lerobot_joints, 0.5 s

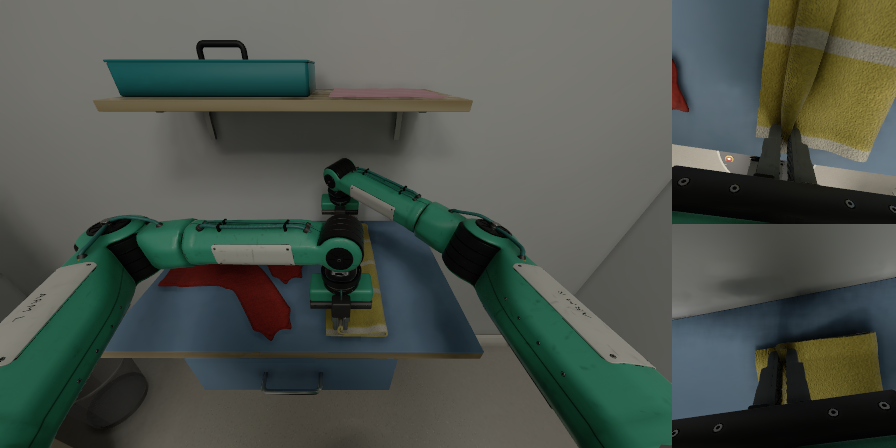R joints 86 4 -78 50 67 -85 45, 807 -12 847, 28 0 -96, -1 -100 0, 6. L joints 89 19 -85 115 91 -95 -84, 439 -9 848, -1 0 -100, -1 -100 0, 8. Torso joints 476. Base. Head 0 33. Camera 145 0 1286, 83 0 -55, 0 -100 0
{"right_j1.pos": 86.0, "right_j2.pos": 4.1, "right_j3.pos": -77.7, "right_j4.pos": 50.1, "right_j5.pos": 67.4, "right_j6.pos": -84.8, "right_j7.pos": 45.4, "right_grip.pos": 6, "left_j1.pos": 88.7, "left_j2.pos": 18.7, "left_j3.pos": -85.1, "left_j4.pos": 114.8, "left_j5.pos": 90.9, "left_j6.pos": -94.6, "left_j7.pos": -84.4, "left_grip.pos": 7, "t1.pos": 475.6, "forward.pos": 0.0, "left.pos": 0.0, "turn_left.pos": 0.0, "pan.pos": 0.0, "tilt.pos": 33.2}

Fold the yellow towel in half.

{"right_j1.pos": 86.0, "right_j2.pos": 3.9, "right_j3.pos": -77.6, "right_j4.pos": 49.6, "right_j5.pos": 67.4, "right_j6.pos": -84.8, "right_j7.pos": 45.0, "right_grip.pos": 32, "left_j1.pos": 88.7, "left_j2.pos": 18.7, "left_j3.pos": -85.1, "left_j4.pos": 114.8, "left_j5.pos": 91.0, "left_j6.pos": -94.6, "left_j7.pos": -84.9, "left_grip.pos": 32, "t1.pos": 475.6, "forward.pos": 0.0, "left.pos": -0.1, "turn_left.pos": 0.0, "pan.pos": -0.1, "tilt.pos": 33.2}
